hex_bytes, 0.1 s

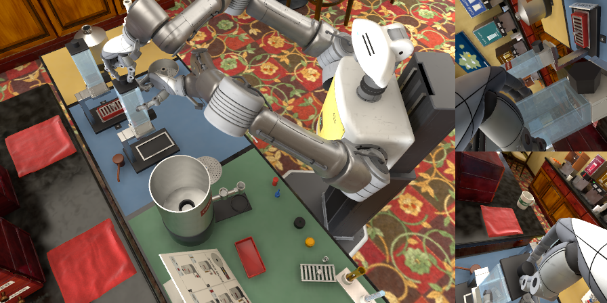R -302 675 677, -1 100 -2, -97 -1 24, 7, tips 16 35 134, 17 68 135, 7 48 67, -11 47 60. L -295 784 681, -82 20 -53, 54 -1 -84, 55, tips 13 -15 134, 25 -86 135, 7 -86 135, -11 -47 60. Base. Camera 1076, 0 85 53, 100 0 0

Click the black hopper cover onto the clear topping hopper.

800800800800800800FFF8008008008008008008008008008008008008008008008008008009CE800800800800800800800800800800800800800800800
